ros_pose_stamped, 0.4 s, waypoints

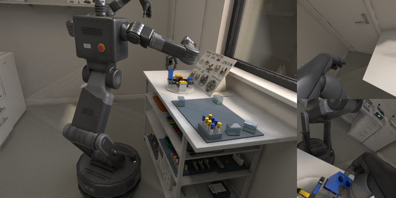R 346 -348 987, 0 0 -100, -47 88 0, 14, tips 15 26 124, 15 65 125, 7 45 62, -10 42 56, -22 42 51. L 500 -70 1338, 0 0 -100, -100 0 0, 96, tips 15 12 123, 21 -106 124, 4 -106 125, -13 -107 122, -28 -104 102. Base. Camera -1015 -754 1367, 84 36 -41, 41 -91 4
right_pose: {position: {x: 0.3458, y: -0.3483, z: 0.9870}, orientation: {x: -0.240, y: 0.971, z: 0.001, w: 0.000}}
right_gripper: {position: 0.0137}
right_thumb: {thumb_x: 0.0153, thumb_y: 0.0260, thumb_z: 0.1241}
right_index: {index_x: 0.0151, index_y: 0.0646, index_z: 0.1252}
right_middle: {middle_x: 0.0067, middle_y: 0.0446, middle_z: 0.0624}
right_ring: {ring_x: -0.0099, ring_y: 0.0425, ring_z: 0.0562}
right_little: {little_x: -0.0221, little_y: 0.0421, little_z: 0.0510}
left_pose: {position: {x: 0.4997, y: -0.0696, z: 1.3384}, orientation: {x: 0.707, y: -0.707, z: 0.001, w: 0.000}}
left_gripper: {position: 0.0960}
left_thumb: {thumb_x: 0.0151, thumb_y: 0.0120, thumb_z: 0.1231}
left_index: {index_x: 0.0211, index_y: -0.1057, index_z: 0.1242}
left_middle: {middle_x: 0.0040, middle_y: -0.1062, middle_z: 0.1253}
left_ring: {ring_x: -0.0125, ring_y: -0.1069, ring_z: 0.1215}
left_little: {little_x: -0.0281, little_y: -0.1044, little_z: 0.1022}
base: {forward: 0.0000, left: 0.0000, turn_left: 0.000}

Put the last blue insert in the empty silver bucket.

right_pose: {position: {x: 0.3461, y: -0.3484, z: 0.9617}, orientation: {x: -0.244, y: 0.970, z: 0.000, w: 0.004}}
right_gripper: {position: 0.0000}
right_thumb: {thumb_x: 0.0159, thumb_y: 0.0366, thumb_z: 0.1215}
right_index: {index_x: 0.0163, index_y: 0.0542, index_z: 0.1224}
right_middle: {middle_x: 0.0067, middle_y: 0.0446, middle_z: 0.0623}
right_ring: {ring_x: -0.0100, ring_y: 0.0426, ring_z: 0.0561}
right_little: {little_x: -0.0215, little_y: 0.0413, little_z: 0.0516}
left_pose: {position: {x: 0.4998, y: -0.0695, z: 1.3384}, orientation: {x: 0.707, y: -0.707, z: 0.001, w: 0.001}}
